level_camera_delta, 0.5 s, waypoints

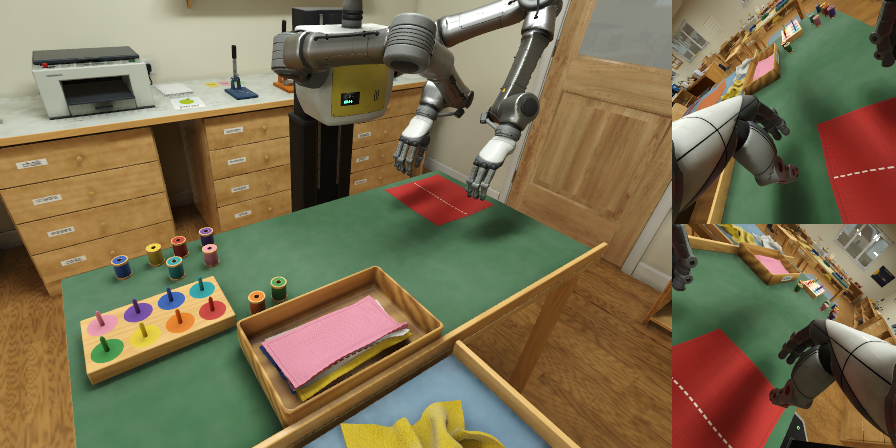R 253 488 1082, 0 100 -1, -66 -1 -75, 50, tips 13 18 134, 25 84 135, 6 84 135, -11 84 131. L 413 487 944, 0 100 -1, 66 1 75, 50, tips 13 -17 134, 25 -83 136, 6 -84 135, -11 -84 132. Base. Camera 1360, 2 55 84, 100 -4 0

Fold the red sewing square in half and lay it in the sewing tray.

R541535588500529499501t500500500i500501500m500500500r500500500 L502535553500530500499t500500500i500500500
